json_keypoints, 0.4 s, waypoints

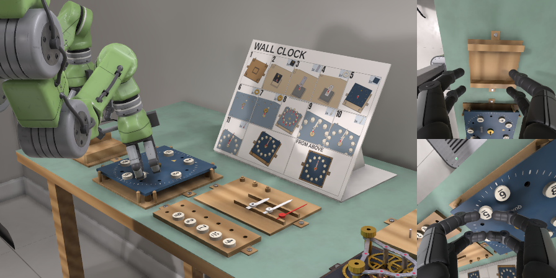R 398 -2 41, 16 -10 -98, 54 84 0, 17, tips 19 -17 131, 18 16 132, -18 8 128, -18 -8 128. L 426 305 94, 0 0 -100, 100 0 0, 80, tips 18 48 147, 18 -48 147, -18 -48 146, -18 48 146. Base. Camera -297 -1075 588, 59 73 -35, 76 -64 -6
{"right": {"points": [378.9, 10.5, 159.1, 387.9, -17.5, 41.3, 408.0, 13.7, 41.3], "thumb": [18.5, -17.0, 131.2], "index": [18.4, 16.1, 131.6], "middle": [-18.4, 7.8, 127.7], "ring": [-18.4, -7.9, 127.6]}, "left": {"points": [426.0, 305.3, 213.6, 475.6, 305.6, 93.5, 376.0, 305.2, 93.7], "thumb": [18.4, 47.7, 146.5], "index": [18.4, -48.0, 146.7], "middle": [-18.4, -47.9, 146.4], "ring": [-18.4, 47.8, 146.5]}, "base": [0.0, 0.0, 0.000]}

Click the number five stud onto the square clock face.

{"right": {"points": [378.1, 10.1, 152.8, 391.0, -11.2, 34.9, 403.2, 7.4, 35.0], "thumb": [18.5, -11.9, 128.3], "index": [18.4, 7.2, 126.6], "middle": [-18.4, 7.2, 127.4], "ring": [-18.4, -7.7, 127.3]}, "left": {"points": [426.0, 305.4, 213.6, 475.7, 305.7, 93.4, 375.6, 305.4, 93.7], "thumb": [18.4, 47.8, 146.5], "index": [18.4, -48.3, 146.7], "middle": [-18.4, -47.5, 146.4], "ring": [-18.4, 47.9, 146.4]}, "base": [0.2, -0.1, 0.000]}
